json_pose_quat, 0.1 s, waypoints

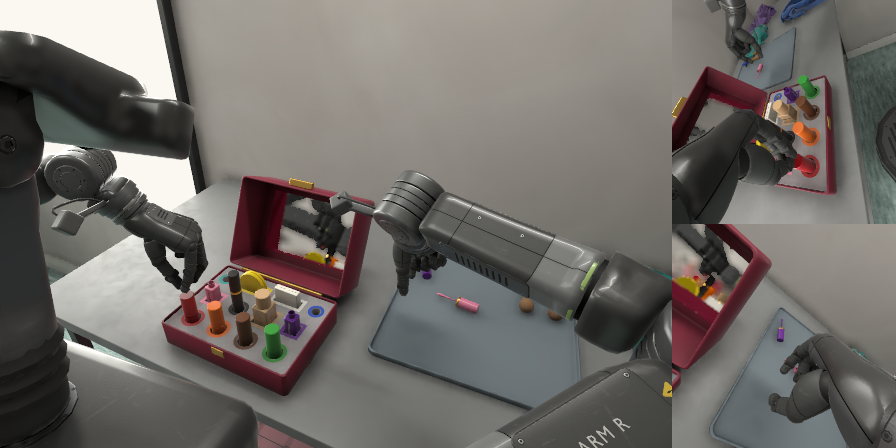R 534 -189 116, -1 0 -100, 100 -10 -1, 18, tips 15 24 124, 15 70 125, 6 43 75, -10 40 66, -21 39 59. L 392 153 125, -1 0 -100, -39 92 0, 0, tips 15 -41 124, 24 -50 125, 6 -50 125, -10 -42 60, -21 -41 54. Base. Camera -7 -254 559, 80 29 -53, 34 -94 0
{"right": {"position": [0.534, -0.189, 0.116], "rotation": [0.002, -0.740, -0.672, 0.003], "gripper": 0.018, "thumb": [0.015, 0.024, 0.124], "index": [0.015, 0.070, 0.125], "middle": [0.006, 0.043, 0.075], "ring": [-0.010, 0.040, 0.066], "little": [-0.021, 0.039, 0.059]}, "left": {"position": [0.392, 0.153, 0.125], "rotation": [0.002, 0.201, -0.980, -0.002], "gripper": 0.000, "thumb": [0.015, -0.041, 0.124], "index": [0.024, -0.050, 0.125], "middle": [0.006, -0.050, 0.125], "ring": [-0.010, -0.042, 0.060], "little": [-0.021, -0.041, 0.054]}, "base": [0.000, 0.000, 0.000]}

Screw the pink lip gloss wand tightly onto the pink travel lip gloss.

{"right": {"position": [0.595, -0.256, 0.081], "rotation": [-0.003, -0.771, -0.637, -0.001], "thumb": [0.015, 0.023, 0.124], "index": [0.015, 0.070, 0.126], "middle": [0.006, 0.043, 0.074], "little": [-0.021, 0.039, 0.058]}, "left": {"position": [0.392, 0.154, 0.126], "rotation": [0.003, 0.203, -0.979, 0.001], "thumb": [0.015, -0.045, 0.123], "index": [0.023, -0.047, 0.124], "middle": [0.006, -0.048, 0.124], "ring": [-0.010, -0.042, 0.059]}}
